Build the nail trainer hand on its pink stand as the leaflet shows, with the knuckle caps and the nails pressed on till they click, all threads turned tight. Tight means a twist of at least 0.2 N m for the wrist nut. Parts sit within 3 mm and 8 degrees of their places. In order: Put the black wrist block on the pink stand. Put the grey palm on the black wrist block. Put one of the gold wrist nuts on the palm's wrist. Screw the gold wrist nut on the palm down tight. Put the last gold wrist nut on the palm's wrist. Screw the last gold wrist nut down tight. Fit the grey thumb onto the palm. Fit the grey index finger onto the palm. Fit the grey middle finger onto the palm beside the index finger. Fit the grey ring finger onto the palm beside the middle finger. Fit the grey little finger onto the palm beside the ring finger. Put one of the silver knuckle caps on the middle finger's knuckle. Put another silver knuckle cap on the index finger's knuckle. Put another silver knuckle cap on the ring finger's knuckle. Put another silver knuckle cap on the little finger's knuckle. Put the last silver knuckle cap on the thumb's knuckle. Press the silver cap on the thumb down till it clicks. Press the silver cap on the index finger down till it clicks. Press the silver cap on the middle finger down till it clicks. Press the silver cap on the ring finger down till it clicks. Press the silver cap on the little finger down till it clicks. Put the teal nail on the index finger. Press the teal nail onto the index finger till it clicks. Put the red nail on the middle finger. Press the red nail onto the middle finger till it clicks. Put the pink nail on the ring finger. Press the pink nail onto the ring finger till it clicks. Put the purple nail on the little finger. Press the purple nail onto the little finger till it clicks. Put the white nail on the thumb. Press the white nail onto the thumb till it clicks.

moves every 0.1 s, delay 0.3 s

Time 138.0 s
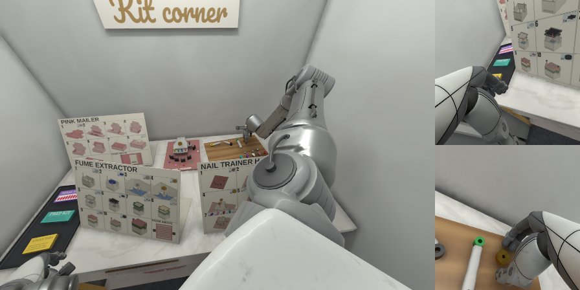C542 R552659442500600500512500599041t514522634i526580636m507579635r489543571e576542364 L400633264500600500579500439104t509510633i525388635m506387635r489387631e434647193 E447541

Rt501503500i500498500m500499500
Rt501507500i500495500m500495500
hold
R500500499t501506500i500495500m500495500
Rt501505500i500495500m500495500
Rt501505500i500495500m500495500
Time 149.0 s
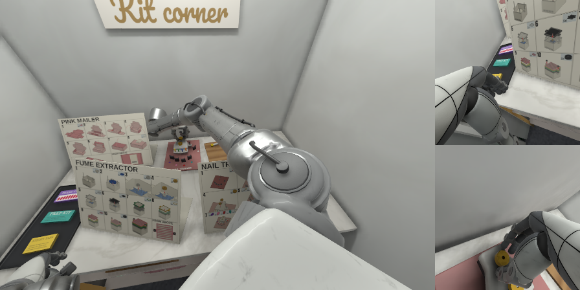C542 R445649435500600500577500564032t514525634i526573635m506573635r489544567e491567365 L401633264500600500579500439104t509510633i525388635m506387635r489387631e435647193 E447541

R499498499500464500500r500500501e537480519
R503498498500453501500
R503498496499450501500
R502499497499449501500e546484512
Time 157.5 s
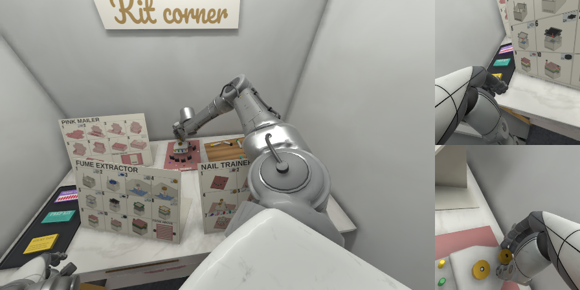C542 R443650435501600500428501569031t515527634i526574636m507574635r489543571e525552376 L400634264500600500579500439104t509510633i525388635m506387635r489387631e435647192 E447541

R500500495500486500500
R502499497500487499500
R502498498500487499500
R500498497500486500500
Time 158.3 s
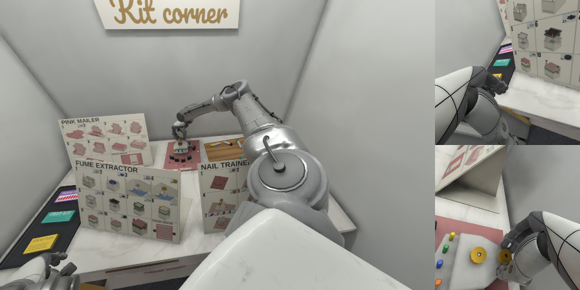C542 R443650435500600500405500532031t515527634i526574636m507574635r489543571e524558375 L400634264500600500579500439104t509510633i525388635m506387635r489387631e435647192 E447541

hold
Rt501504500i500497500m500497500
Rt501506500i500494500m500495500
Rm500495500
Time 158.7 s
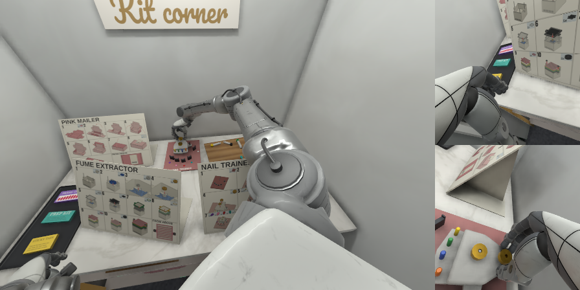C542 R444650435500600500402500522031t515527634i526574636m507574635r489543571e525561375 L400634264500600500579500439104t509510633i525388635m506387635r489387631e435647192 E447541

Rt501505500i499494500m500499500
Rt501505500i499499500
Rt500502499i499498499m500497499
Rt500507498i499495499m500494498r500500498
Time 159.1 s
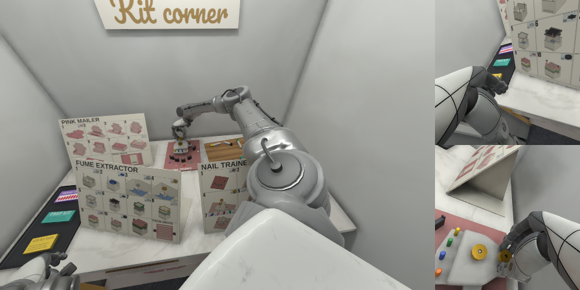C542 R444650435500600500402500522021t516532634i526570636m507571636r489543571e525561375 L401634264500600500579500439104t509510633i525388635m506387635r489387631e435647192 E447541

Rt501509497i499493498m500492497r500500497
R500499499500502500500t500509497r500500497
R501498499500507500500t500510497r500500497
R501498498500512500500t500511497r500500497e496486501
R501498498500514500500t501511497i499494498r500500497
R501498498500514500500t501513497i499493498m499493498r500501497
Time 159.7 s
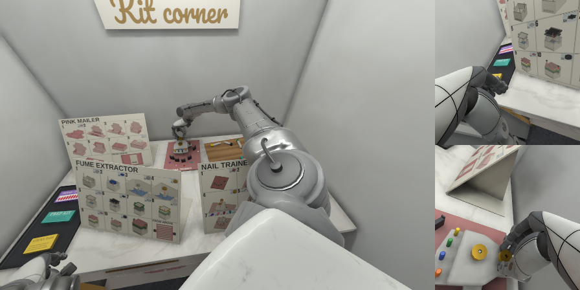C542 R444650435500600500403500523019t516534634i526568636m507570635r489544569e525561375 L401634264500600500579500439104t509510633i525388635m506387635r489387631e435647192 E447541

R500498498501513500500t501514496i499492498m499492498r500501497
R500498499501514500500t501513496r500501497
R500498499501514500500t500513496r500501497
R501498498500513500500t500513496e489489498
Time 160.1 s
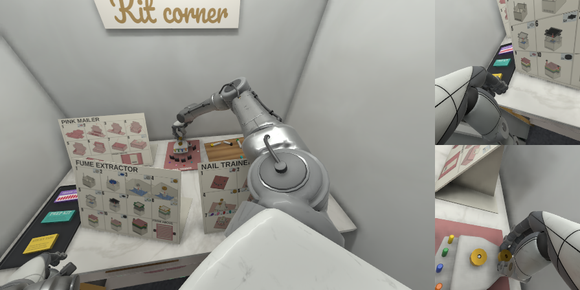C542 R444650435500600499408500540018t516534634i526568635m507570635r489544565e523554375 L401633264500600500579500439104t509510633i525388635m506387635r489387631e435647192 E447541

R501499497500513500500t500514496m500495498r500501498e513509502
R502499498500514501500t501515496r500501499
R502499498500514501500t500514496r500501499
R501499498500514500500t500514496
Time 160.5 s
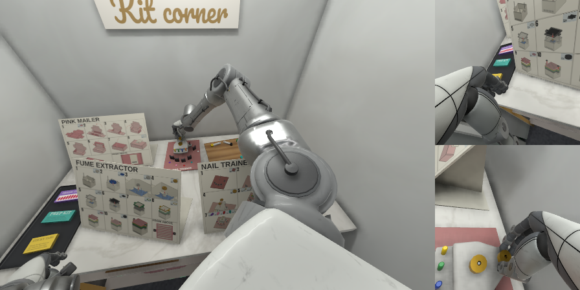C542 R444649435501600500418501557018t516534634i526567635m506568635r489545561e517545375 L401633264500600500579500439104t509510633i525388635m506387635r489387631e435647193 E447541

R501499498500514500500t500513496
R501499499500513500500t500513496m500493497
R501499499500517500500t500513496
R501499498500530500500t500513496
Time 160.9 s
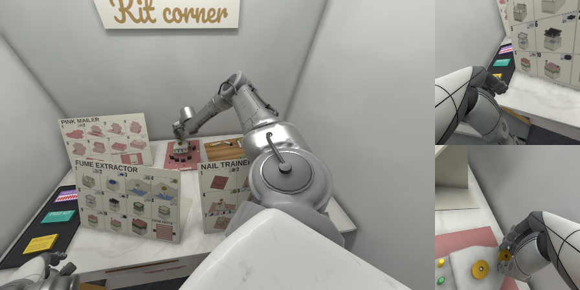C542 R443649435501600500430501572017t516535634i527568636m506569636r489546560e523550375 L400633264500600500579500439104t509510633i525388635m506387635r489387631e435647192 E447541

R500499499501543500500t500513496m500494498
R500498499501550500500t500513496
R500498499501551499500t500514496e459512492
R501499499500551499500t500514496
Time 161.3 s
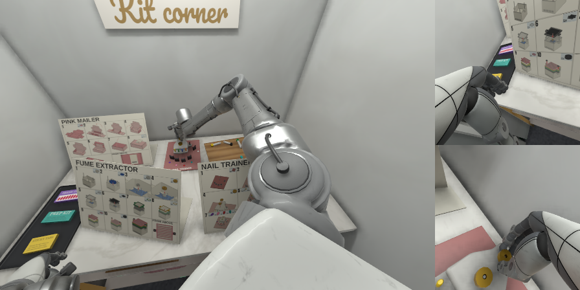C542 R443650435500600499454501589017t516535634i527568636m506568635r489546560e523553375 L401633264500600500579500439104t509510633i525388635m506387635r489387631e435647193 E447541

R501498499500551499500t500514496
R501498500500550499500t500514496m500495498e440524479
R501498499500546498500t500515495
R501498498500529498500t500515495i498494498
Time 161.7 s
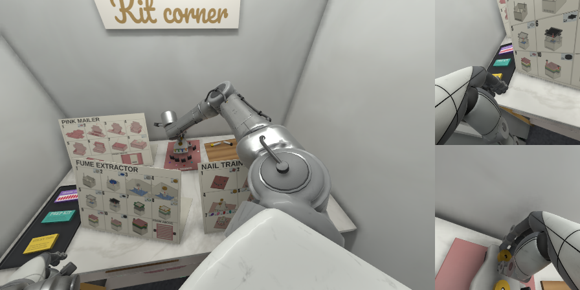C542 R443650435499600500525500597018t516534634i526567636m506568635r489546560e510558373 L401633264500600500579500439104t509510633i525388635m506387635r489387631e435647193 E447541

R501498497501511499500t500515495
R502498498501502499500t500514496
Rt500515496
R502498498t500514496
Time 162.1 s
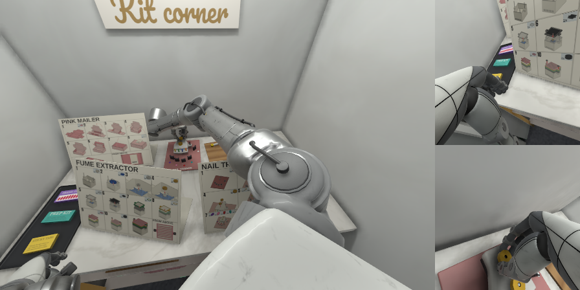C542 R444650435500600499576501565018t516533634i526567635m506568635r489546560e490567365 L401633264500600500579500439104t509510633i525388635m506387635r489387631e436647193 E447541

Rt500511497i499495499m500497499
Rt500504499i500498500m500499500
Rt500499500i500501500m500501500
hold
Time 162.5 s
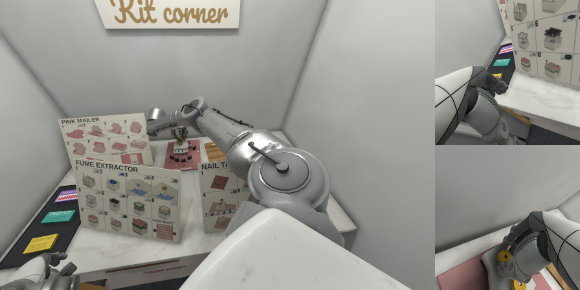C542 R443650435500600500578500563018t516533634i526567635m506568635r489546560e489568364 L401633264500600500579500439104t509510633i525388635m506387635r489387631e436647192 E447541

Rt500499500m500501500
Ri500501500m500502500
Rt500498500i500503500m500503500
Rt499496500i500506500m500505500r500499503
Rt499495500r500499506
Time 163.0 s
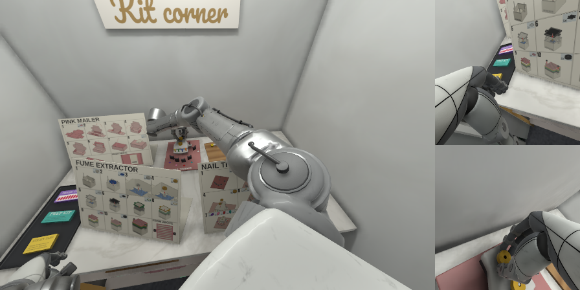C542 R443650435501600500577499563022t515531634i526569636m506569635r489546560e489568364 L401633264500600500579500439104t509510633i525388635m506387635r489387631e435647193 E447541

Rt500498500i500503500r500499506
Rr500499506
Rr500499505
R501498498500497500500r500498504
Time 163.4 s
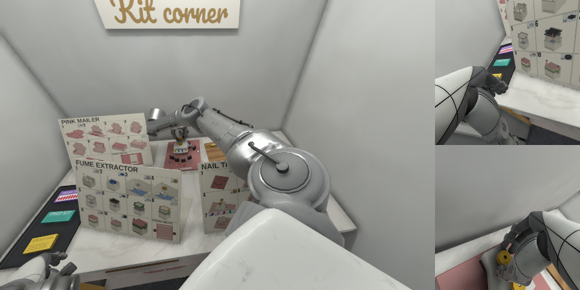C542 R443650435501600500577499563031t515526634i526574636m506574635r489545564e489568364 L401633264500600500579500439104t509510633i525388635m506387635r489387631e435647193 E447541

R501498499500480500500r500499503
R501498498500462500500
R502498497500453501500e551475521
R502499497499449501500
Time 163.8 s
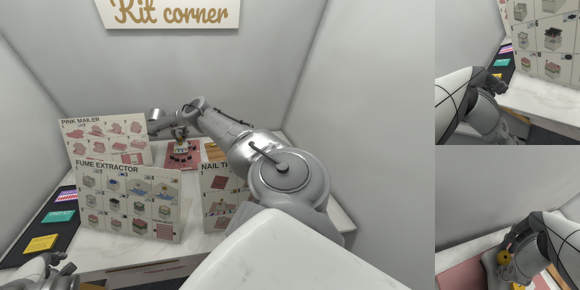C542 R443650435501600500574499567031t515527634i526575636m506574635r489544570e489567365 L401633264500600500579500439104t509510633i525388635m506387635r489387631e436647193 E447541

R501499497499448501500
R501499498499448501500e541490509
R501499498499449501500
R501498498499450502500
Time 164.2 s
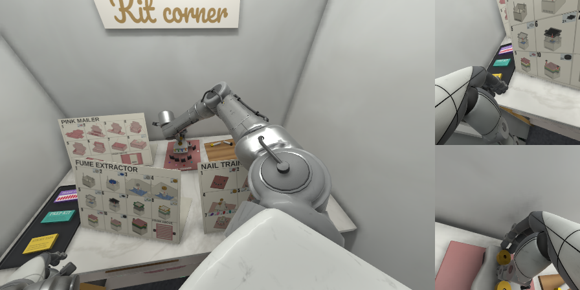C542 R443649435502600500515499599031t515527634i526575636m506574635r489543571e508558373 L401633264500600500579500439104t509510633i525388635m506387635r489387631e435647193 E447541

R502498498499461502500e515493501
R502497499500474502500
R500497499500482501500
R500499498499484501500
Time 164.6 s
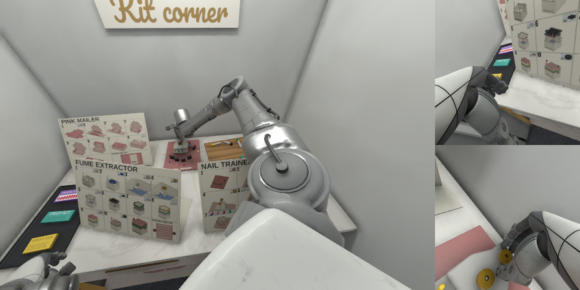C542 R443649435502600500446501584031t515527634i526575636m506574635r489543571e523554375 L400633264500600500579500439104t509510633i525388635m506387635r489387631e435647193 E447541

R500499498499484500500
R501498499500484500500
R500497500501485500500e484492497
R501497499501486500500
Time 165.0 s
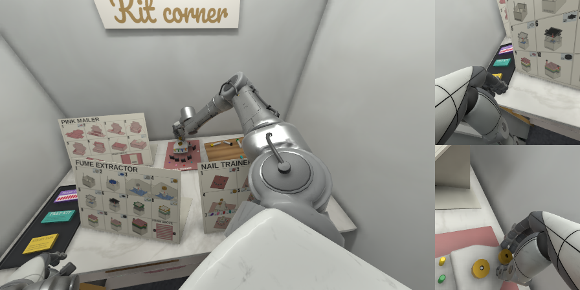C542 R443650435500600500425501566031t515527634i526575636m506574635r489543571e524551376 L400633264500600500579500439104t509510633i525388635m506387635r489387631e435647193 E447541

R501500495500486500500
R502499496500486500500
R502498498500487499500
R501498498500487499500
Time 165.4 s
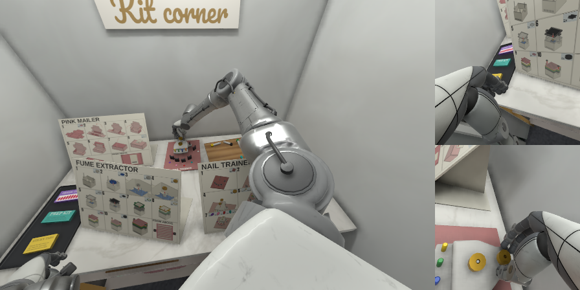C542 R444650435500600500413500549031t515527634i526575636m506574635r489543571e520548375 L401633264500600500579500439104t509510633i525388635m506387635r489387631e435647193 E447541

R499498497500486500500
R500498498500487500500
hold
R501498498500498500500
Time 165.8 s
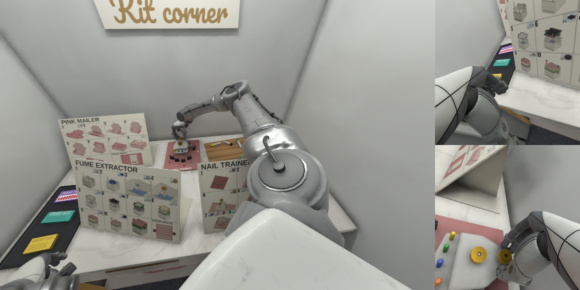C542 R444650435500600500405500531031t515527634i526575636m506574635r489543571e524557375 L400633264500600500579500439104t509510633i525388635m506387635r489387631e435647192 E447541

hold
Rt500503500i499497500m501498500
Rt501506500i499494500m501495500
Ri500494500m500495500
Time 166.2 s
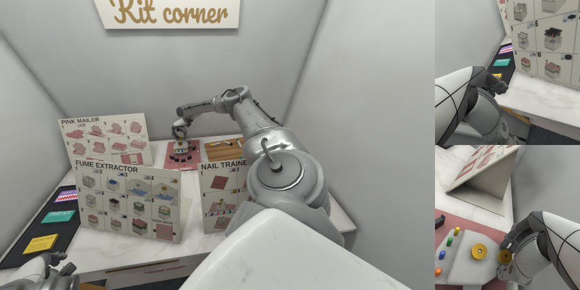C542 R444650435500600500402500522031t515527634i526575636m506574635r489543571e525561375 L400633264500600500579500439104t509510633i525388635m506387635r489387631e435647192 E447541

Rt501505500i500494500m500495500
Rt501504500i500499500m499500500
Rt500502499i499497499m500498499
Rt501508498i499495498m500496498r500500498
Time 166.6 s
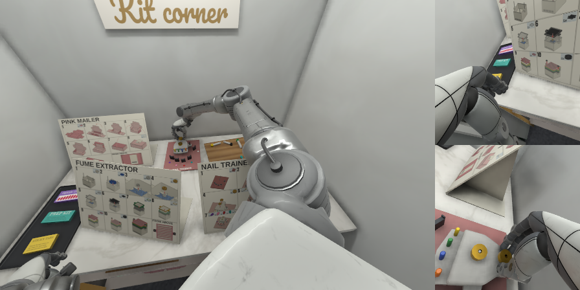C542 R444650435500600500402500522022t515532634i526570636m507570636r489543571e525561375 L401633264500600500579500439104t509510633i525388635m506387635r489387631e435647192 E447541

Rt501512496i499491497m500492497r500500497
R500499498500501500500t501513496r500500497
R501498498500506500500t501513496i499491498r500500497
R501498498500511500500t501513496r500500497
R500498498500514500500t501513497r500500497
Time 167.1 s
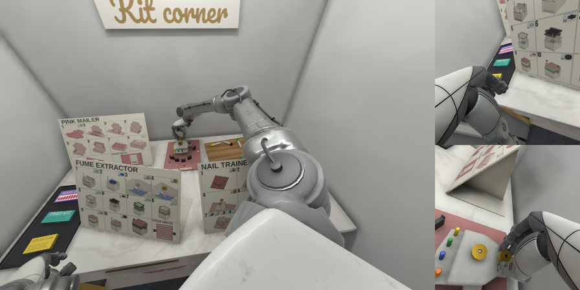C542 R444650435500600500402500522019t516534634i526569635m507569635r489543569e525561375 L401633264500600500579500439104t509510633i525388635m506387635r489387631e435647192 E447541

R500498498500515500500t501513496r500501497e490479500
R500498498501515500500t501513496r500501497
R500498499501515500500t501513496r500501497
R501498499500514500500t501513496r500501497e484483498
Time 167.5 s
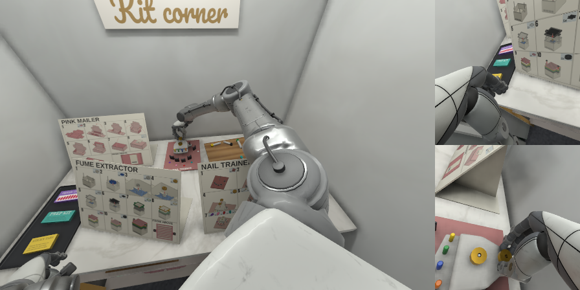C542 R444650435500600500407500537018t516534634i526568636m507569635r489544566e525557375 L401633264500600500579500439104t509510633i525388635m506387635r489387631e435647192 E447541

R501498498500515500500t501513496
R501499497500516500500t501514496r500501498
R501499497500517501500t501514496r500501499
R501499498500517501500t501513496r500501499
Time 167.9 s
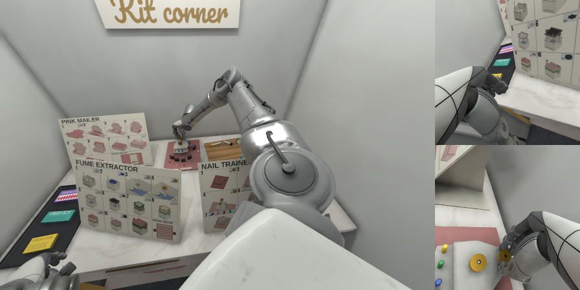C542 R444650435501600500417501556018t516534634i526568636m507568635r489545562e519547375 L401633264500600500579500439104t509510633i525388635m506387635r489387631e435647193 E447541

R501498498501517500500t501513496i498491497
R501498498501518500500t501513496
R500499498500528500500t500513496e492509499
R500499499500541500500t500513496
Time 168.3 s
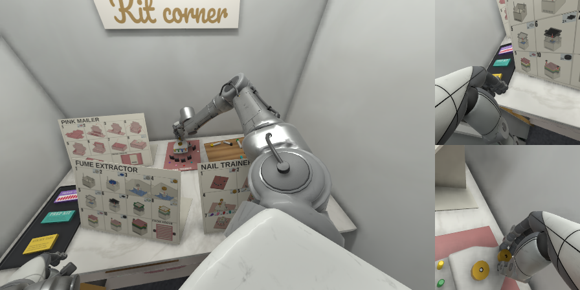C542 R443650435500600500433501574018t516534634i526569636m507568635r489546560e524552375 L400633264500600500579500439104t509510633i525388635m506387635r489387631e435647192 E447541

R500498499500549500500t500513496
R500498499501551500500t500513496e460511494
R500498499501552499500t501514496
R501498499500552499500t501514496m500496499
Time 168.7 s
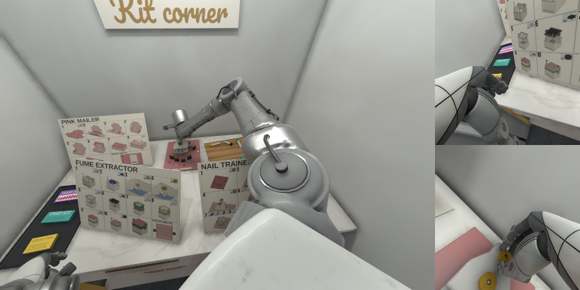C542 R443650435500600500473500596018t516534634i526568636m507568635r489546560e522555375 L400633264500600500579500439104t509510633i525388635m506387635r489387631e435647192 E447541

R501498499500551499500t501514496i498493498
R501498499500549499500t501514496e437528473
R501498498500536499500t501515496
R501498497t501515496i499494498
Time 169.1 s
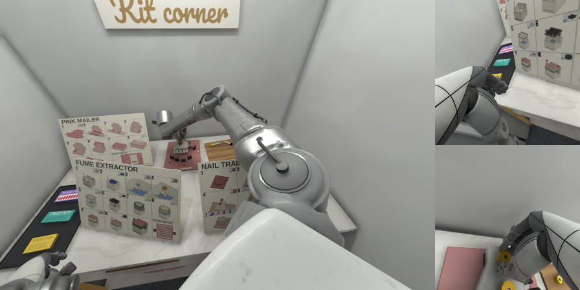C542 R443650435499600500545500589018t516533634i526567635m507567635r489546560e507560372 L401633264500600500579500439104t509510633i525388635m506387635r489387631e435647193 E447541

R502498497500504499500t501516496
R502498498t501515496i499493498
Rt500513496m500497499
Rt500515496
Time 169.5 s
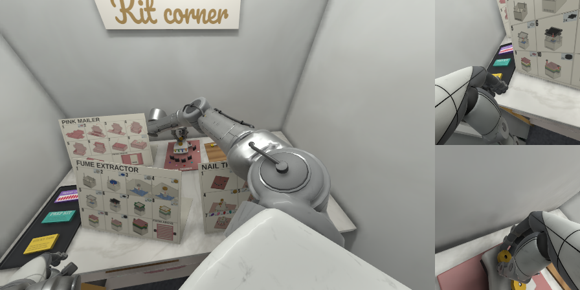C542 R443650435500600500577500564019t516533634i525568635m507567635r489546560e490568365 L401634264500600500579500439104t509510633i525388635m506387635r489387631e436647192 E447541

Rt500514496
Rt500506498i500497499m500498499
Rt500499500i500500499m500499500
Ri500501500m500501500
Rt500499500
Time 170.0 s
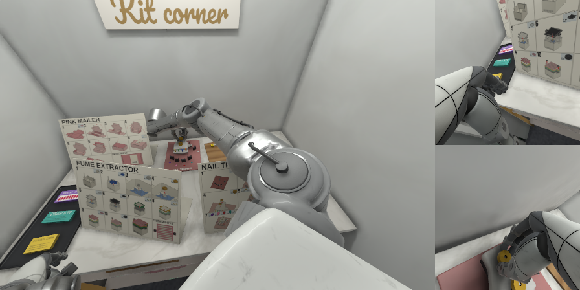C542 R443650435500600500577500564019t516533634i526568636m507568635r489546560e489569364 L401634264500600500579500439104t509510633i525388635m506387635r489387631e436647192 E447541

Ri500501501m500502500
Rt500499500i500502500m500502500
Rt499496500i500505500m500505500r500499502
Rr500499505
Rt500498500r500497507
Rr500498507
R501498498500486500500r500499506
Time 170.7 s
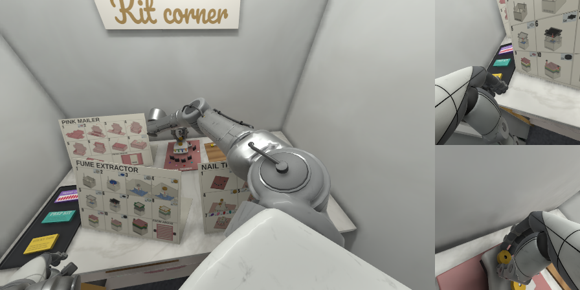C542 R443650435500600500577500563025t515529634i526571636m507571635r489546560e489569364 L401634264500600500579500439104t509510633i525388635m506387635r489387631e436647192 E447541

R501498498500467500500
R502498498500454500500r500500502e549475522
R502499497500450501500r500500501
R501499497499448501500
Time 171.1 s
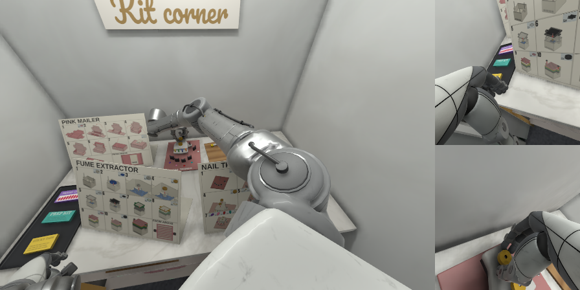C542 R443650435500600500572500569031t515527634i526574636m507574635r489543569e492567366 L401634264500600500579500439104t509510633i525388635m506387635r489387631e436647192 E447541

R501499498499448501500e542489510
R501498498499449501500
R501498498499449501500
R501497498500456502500
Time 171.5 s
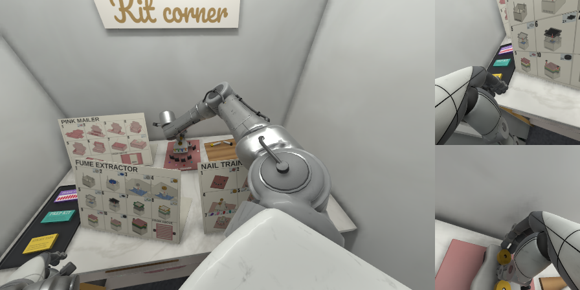C542 R443650435501600500512499599031t515527634i526574636m507574635r489544571e512558374 L401633264500600500579500439104t509510633i525388635m506387635r489387631e435647193 E447541

R501497499500469502500e505492501
R501498499499478501500
R500498499499481501500
R501499498500482501500
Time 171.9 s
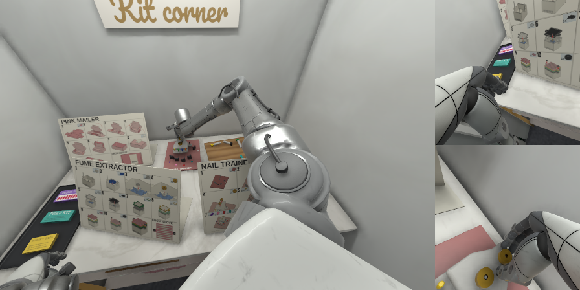C542 R443649435502600500445500583031t515527634i526574636m507574635r489544571e525554376 L400633264500600500579500439104t509510633i525388635m506387635r489387631e435647193 E447541

R501498499501483500500e480486497
R500497499501484500500e491500499
R500497498500485500500
R502500496499485499500
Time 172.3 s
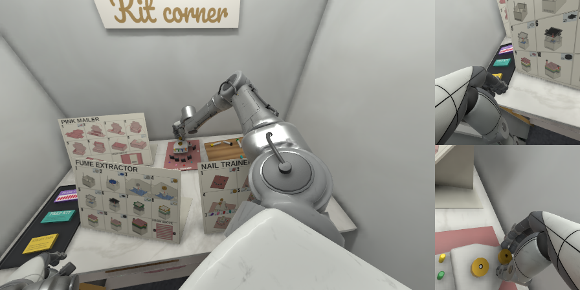C542 R444650435501600500422500563031t515527634i526574636m507574635r489544571e523549375 L400633264500600500579500439104t509510633i525388635m506387635r489387631e435647193 E447541

R501498497500485499500
R501498497500485500500
R500498498500485500500
R500498498500486500500
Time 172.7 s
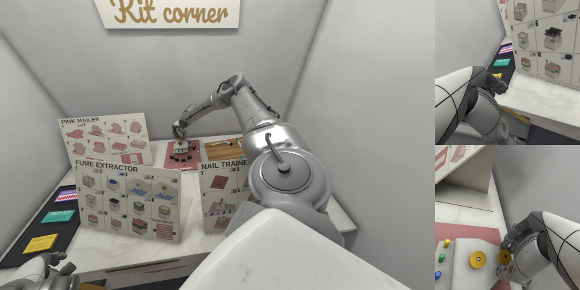C542 R444650435500600500410500544031t515527634i526574636m507574635r489544571e523552375 L401633264500600500579500439104t509510633i525388635m506387635r489387631e435647193 E447541

R501498498500492500500
R501498498
hold
Rt500503500i500497500m500498500
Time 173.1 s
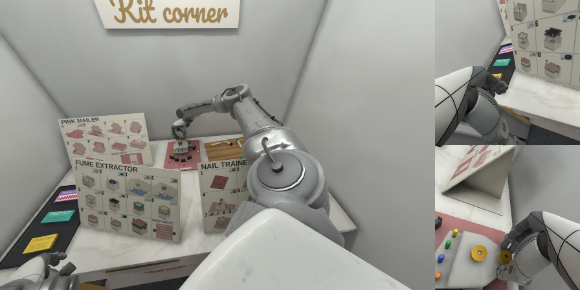C542 R443650435500600500403500524031t515527634i526574636m507574635r489544571e525561375 L400633264500600500579500439104t509510633i525388635m506387635r489387631e435647193 E447541

Rt501505500i500494500m500495500
Rt501505500i500494500
Rt501505500i500494500m500495500
Rt501504500i500499500m500501500
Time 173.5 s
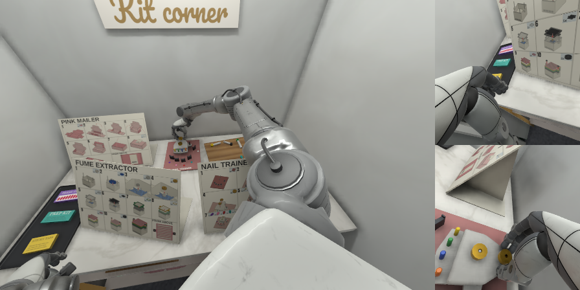C542 R444649435500600500402500522028t515528634i526573636m507573635r489544571e525561375 L400633264500600500579500439104t509510633i525388635m506387635r489387631e435647193 E447541

Rt500503499i499497499m500498499
Rt501508497i499495498m500496498r500500498
Rt501512496i499491497m500492497r500500497
R500498498500501500500t501513496r500500497
R501498498500507500500t501513497r500500497
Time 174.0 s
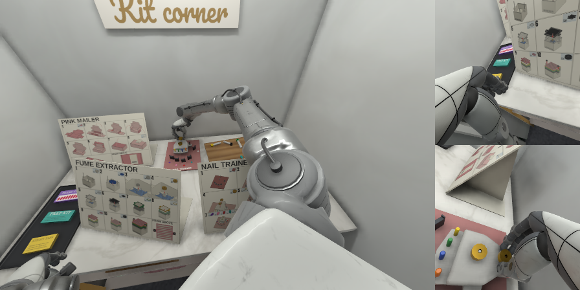C542 R444649435500600500402500522020t516533634i526569636m507570635r489544571e525561375 L400633264500600500579500439104t509510633i525388635m506387635r489387631e435647193 E447541

R501498498500513500500t501513497r500500497
R501498498500515500500t501513496r500500497
R500498498501516500500t501513496r500501497
R500498498501516500500t501512496r500501497e483475499 Le499499501
R501498499501516500500t501513496r500501497e484478498
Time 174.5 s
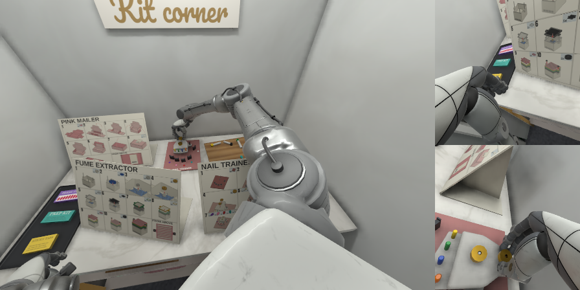C542 R444650435500600500405500531019t516533634i526568635m507569635r489544567e525559375 L401633264500600500579500439104t509510633i525388635m506387635r489387631e435647192 E447541

R501498498500517500500t501513496r500501497
R501499497499519500500t501513496
R501499497500520501500t501513496r500501498
R501498498501521501500t501513497r500501499e513521501
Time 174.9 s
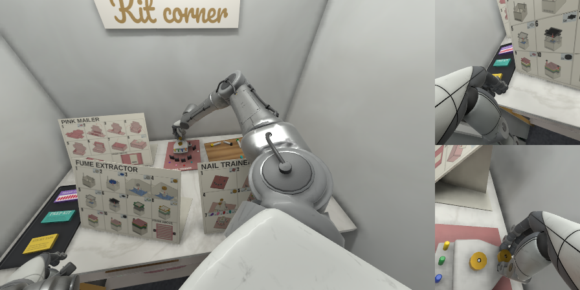C542 R444650435501600500414500552019t516533634i526568635m507569635r489545563e521549375 L401633264500600500579500439104t509510633i525388635m506387635r489387631e435647193 E447541

R501498498501521501500t501512497
R501498498500528500500t501512497
R500498499500540500500t501512497
R500498499500549500500t501512497
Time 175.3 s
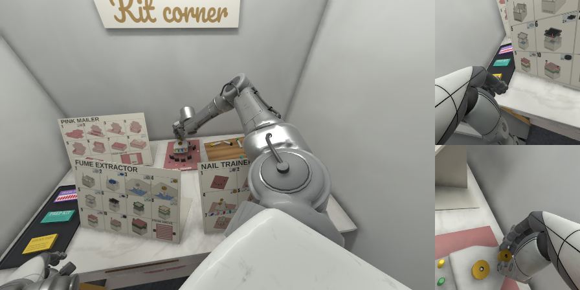C542 R443650435501600500432500573019t516534634i526568635m507569635r489546560e526553375 L401633264500600500579500439104t509510633i525388635m506387635r489387631e435647192 E447541

R500498499501551500500t501513496e463511494
R500499499501552499500t501513496
R501498499500552499500t501513496
R501498499500550499500t501514496i498494498
